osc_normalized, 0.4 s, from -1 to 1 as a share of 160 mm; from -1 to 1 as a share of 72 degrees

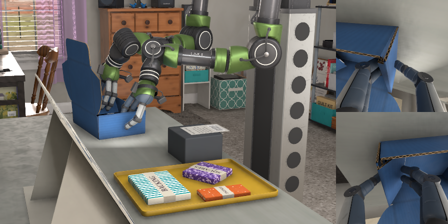R 522 -123 53, 32 15 -94, -12 99 11, 37, tips 0 -27 145, 12 27 146, -12 26 146. L 510 95 39, 45 -18 -88, 2 98 -19, 3, tips 0 11 142, 12 -8 145, -12 -8 145. Base. Camera 1029 1551 454, -40 -88 -24, -91 41 1

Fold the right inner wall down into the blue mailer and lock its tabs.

[0.007, -0.052, -0.034, 0.020, -0.032, 0.005, 0.59, 0.000, 0.022, -0.006, 0.000, -0.020, -0.006, 0.000, -0.016, -0.006, 0.000, 0.000, 0.000, 0.000, 0.000, 0.000, 1.00, 0.000, 0.000, 0.000, 0.000, 0.000, 0.000, 0.000, 0.000, 0.000, 0.000, 0.000, 0.000]
